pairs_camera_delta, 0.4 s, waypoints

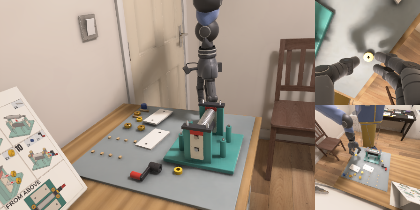R 183 1 929, 9 92 38, -7 -37 93, 30, tips 0 -29 176, 15 24 177, -15 24 178. Camera 429, -8 -92 -38

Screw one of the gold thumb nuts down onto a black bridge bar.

position x=+1 y=+21 z=+9 rotation rx=+0.4 ry=-0.2 rz=+0.4 grip=-7 thumb thumb_x=+0 thumb_y=+4 thumb_z=+0 index index_x=+0 index_y=-3 index_z=+0 middle middle_x=+0 middle_y=-3 middle_z=+0
